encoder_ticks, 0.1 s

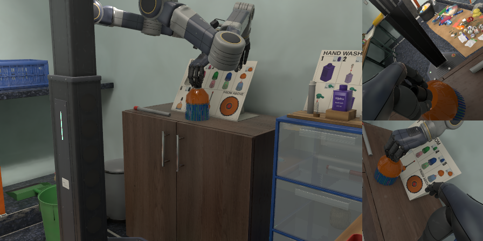R joints 81 62 -73 111 79 -79 -17, 431 -276 245, 0 0 -100, 77 63 0, 96, tips 15 -22 118, 21 115 118, 4 116 120, -12 116 116, -28 110 98. L joints -15 82 -96 22 114 -110 -142, 482 -30 167, 0 0 -100, 100 -3 0, 25, tips 14 -26 124, 21 -64 125, 4 -68 125, -13 -60 122, -28 -61 109. Torso joints 650. Base. Camera -756 -1115 344, 71 68 -21, 69 -72 0
2966,2754,1217,3307,2945,1153,1852,96,15,-22,118,21,115,118,4,116,120,-12,116,116,-28,110,98,1874,2976,960,2303,3347,800,434,25,14,-26,124,21,-64,125,4,-68,125,-13,-60,122,-28,-61,109,650,0,0,2048

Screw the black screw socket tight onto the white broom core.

2966,2755,1218,3306,2945,1152,1852,96,15,-22,118,21,115,118,4,116,120,-12,116,116,-28,113,96,1876,2973,959,2307,3344,802,435,12,15,-29,123,21,-62,125,4,-67,125,-13,-59,122,-28,-61,109,650,0,0,2048
